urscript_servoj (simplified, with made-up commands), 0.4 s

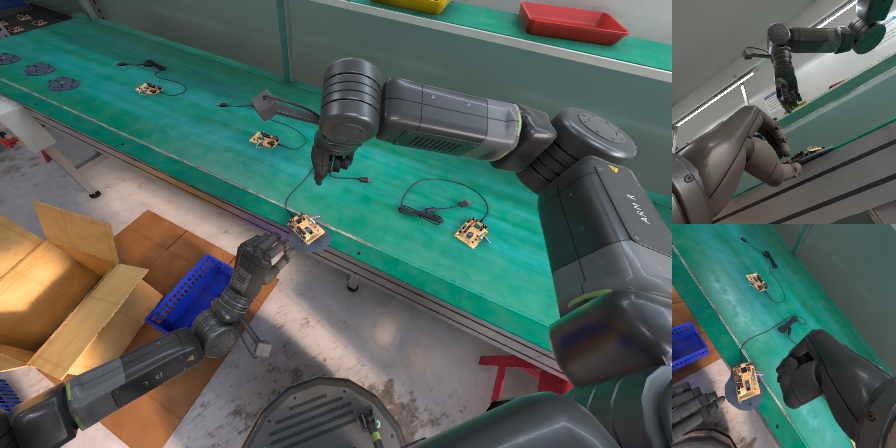R joints 94 40 -77 115 60 -95 91, 506 -126 142, -8 15 -99, 94 -30 -12, 0, tips 23 46 82, 17 50 125, 6 43 76, -10 40 69, -22 38 63. L joints 44 33 -85 95 -119 -48 161, 456 -45 28, 59 -79 -19, -15 13 -98, 8, tips 18 -13 124, 20 -34 105, 5 -38 105, -9 -33 67, -19 -33 63. Torso joints 187. Camera 146 -25 510, 55 -22 -81, -30 -95 5
right: servoj([1.6443, 0.6997, -1.3474, 2.0057, 1.0553, -1.6523, 1.5863])
right: rq_move(255)
right: set_thumb([0.023, 0.046, 0.082])
right: set_index([0.017, 0.050, 0.125])
right: set_middle([0.006, 0.043, 0.076])
right: set_ring([-0.010, 0.040, 0.069])
right: set_little([-0.022, 0.038, 0.063])
left: servoj([0.7764, 0.5801, -1.4816, 1.6563, -2.0715, -0.8433, 2.8118])
left: rq_move(234)
left: set_thumb([0.018, -0.013, 0.124])
left: set_index([0.020, -0.034, 0.105])
left: set_middle([0.005, -0.038, 0.105])
left: set_ring([-0.009, -0.033, 0.067])
left: set_little([-0.019, -0.033, 0.063])
set_torso([0.187])

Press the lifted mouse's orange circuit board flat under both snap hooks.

right: set_thumb([0.021, 0.045, 0.080])
right: set_index([0.017, 0.047, 0.124])
right: set_middle([0.006, 0.044, 0.074])
right: set_ring([-0.009, 0.040, 0.066])
right: set_little([-0.022, 0.039, 0.060])
left: servoj([0.8064, 0.5382, -1.4945, 1.6022, -2.0843, -0.8419, 2.8501])
left: rq_move(233)
left: set_thumb([0.018, -0.013, 0.125])
left: set_little([-0.018, -0.033, 0.063])
